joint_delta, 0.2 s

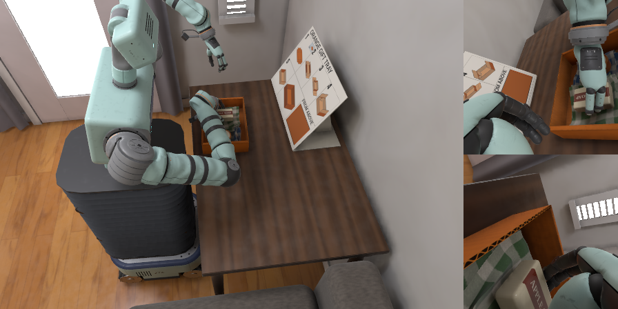R joints 70 6 -75 105 47 -84 35, 349 196 44, 46 0 -89, -1 100 0, 47, tips 13 9 105, 17 69 106, 3 69 106. L joints 58 131 -64 139 143 -33 -35, 340 330 178, 0 0 -100, -67 74 0, 32, tips 12 -17 105, 18 -62 106, 3 -61 106. Torso joints 181. Base. Camera 316 -791 1063, 4 61 -79, 100 -8 -1

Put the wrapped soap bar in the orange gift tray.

R500501500498500503498486t501520497i500489499m500492498 L500500500500500500500501t500500500i500500500m500500500
